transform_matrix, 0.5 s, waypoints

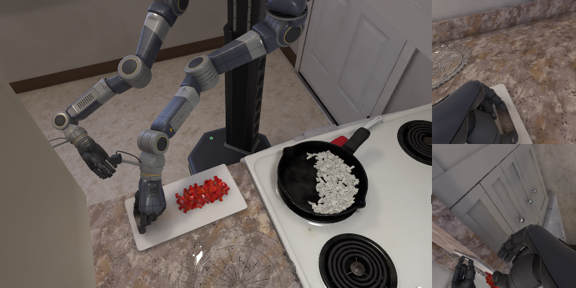R 659 -166 913, 29 92 26, 8 25 -97, 22, tips 15 28 125, 21 65 126, 4 65 125, -12 66 122, -28 68 109. L 751 44 925, 34 -30 -89, -67 -75 0, 23, tips 16 -21 124, 15 -74 125, 6 -44 75, -10 -41 66, -21 -39 60. Camera 1016 470 1829, -53 -30 -79, -46 89 -3
right matrix: 0.954 0.078 0.288 0.659 -0.299 0.250 0.921 -0.166 0.000 -0.965 0.262 0.913; gripper: 0.022; thumb: 0.015 0.028 0.125; index: 0.021 0.065 0.126; middle: 0.004 0.065 0.125; ring: -0.012 0.066 0.122; little: -0.028 0.068 0.109
left matrix: 0.663 -0.667 0.341 0.751 -0.594 -0.745 -0.302 0.044 0.455 -0.003 -0.890 0.925; gripper: 0.023; thumb: 0.016 -0.021 0.124; index: 0.015 -0.074 0.125; middle: 0.006 -0.044 0.075; ring: -0.010 -0.041 0.066; little: -0.021 -0.039 0.060

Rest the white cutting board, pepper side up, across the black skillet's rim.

right matrix: 0.956 0.083 0.282 0.659 -0.294 0.235 0.926 -0.166 0.011 -0.968 0.249 0.913; index: 0.021 0.066 0.126; middle: 0.004 0.066 0.126; little: -0.028 0.067 0.109
left matrix: 0.461 -0.855 0.237 0.716 -0.762 -0.519 -0.388 -0.019 0.455 -0.002 -0.891 0.925; gripper: 0.026; thumb: 0.015 -0.019 0.124; index: 0.015 -0.075 0.125
